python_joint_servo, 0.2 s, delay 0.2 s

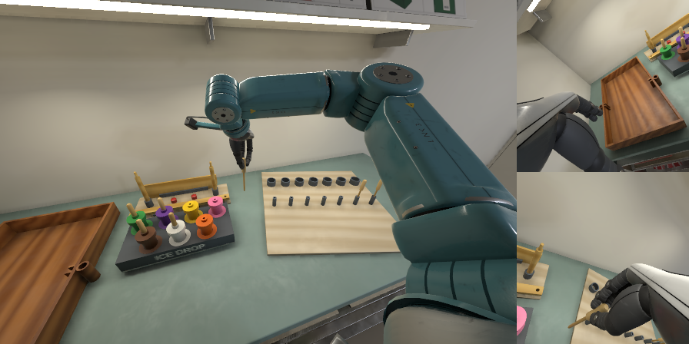R joints 134 43 -112 102 -102 99 -72, 554 -296 244, -1 0 -100, 55 -83 0, 4, tips 15 36 124, 24 54 125, 6 56 125. L joints 36 87 20 126 92 -99 35, 389 391 315, 0 0 -100, -100 0 0, 96, tips 15 12 123, 21 -106 124, 4 -106 125. Torso joints 229. Base. Head -38 33. Camera 171 -55 503, 66 -52 -54, -62 -79 0
right.servo_j([2.332, 0.746, -1.956, 1.777, -1.778, 1.734, -1.251])
right.gripper.move(0.004)
right.move_thumb(0.015, 0.036, 0.124)
right.move_index(0.024, 0.054, 0.125)
right.move_middle(0.006, 0.056, 0.125)
left.servo_j([0.634, 1.516, 0.352, 2.203, 1.612, -1.720, 0.618])
left.gripper.move(0.096)
left.move_thumb(0.015, 0.012, 0.123)
left.move_index(0.021, -0.106, 0.124)
left.move_middle(0.004, -0.106, 0.125)
torso.move(0.229)
base.move(0.000, 0.000, 0.000)
head.move(-0.664, 0.575)

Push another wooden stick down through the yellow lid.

right.servo_j([2.249, 0.450, -1.896, 1.504, -1.751, 1.702, -1.283])
right.gripper.move(0.000)
right.move_thumb(0.015, 0.046, 0.121)
right.move_index(0.023, 0.050, 0.124)
right.move_middle(0.006, 0.052, 0.123)
left.servo_j([0.635, 1.515, 0.353, 2.202, 1.613, -1.721, 0.618])
